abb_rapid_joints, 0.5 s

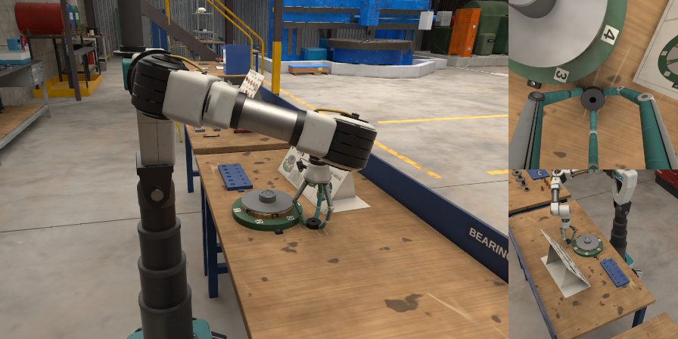R joints 76 29 -96 92 -104 78 -105, 482 -37 837, 0 0 -100, 98 -18 0, 48, tips 0 -30 199, 25 15 199, -27 16 199. Torso joints 417. Base. Camera -19 -991 1434, 28 89 -37, 96 -29 1
MoveAbsJ [76.0,29.0,-96.1,91.6,-103.6,77.6,-104.6], vmax, fine, tool0;
g_MoveTo 47.9;
Set_thumb [0.0,-30.3,199.2];
Set_index [25.2,15.0,199.5];
Set_middle [-27.1,15.8,199.4];
Set_torso [416.9];
Set_base [0.0,0.0,0.0];

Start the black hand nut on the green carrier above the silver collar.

MoveAbsJ [78.2,29.3,-95.3,93.8,-101.9,79.7,-106.9], vmax, fine, tool0;
g_MoveTo 29.7;
Set_thumb [0.0,-15.6,196.2];
Set_index [7.0,4.4,194.4];
Set_middle [-8.4,4.4,194.5];
Set_base [0.0,-0.1,0.0];
